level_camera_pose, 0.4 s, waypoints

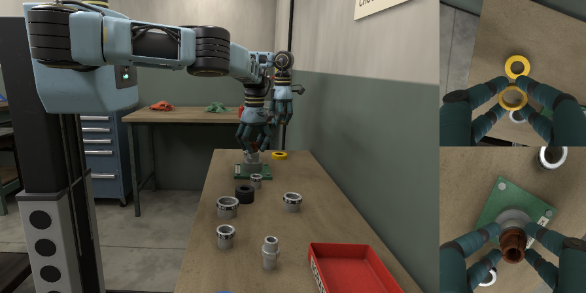R 110 261 906, 0 100 -1, -90 0 -44, 27, tips 19 -22 131, 19 22 131, -19 22 131, -19 -22 131. L 229 209 1079, 0 100 0, 24 0 -97, 7, tips 20 11 130, 19 -12 130, -19 -15 131, -19 14 130. Base. Camera 351, 0 27 96, 100 0 0
R527565476500600499410500456027t500500500i500500500m500500500r500500500 L557552520500600500524500403007t500500500i500500500m500500500r500500500 B500500500

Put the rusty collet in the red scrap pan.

R527565476500600499411500455020t500505500i500495500m500495500r500505500 L557552520500600500524500403000t499492497i501512495m501516493r501484493
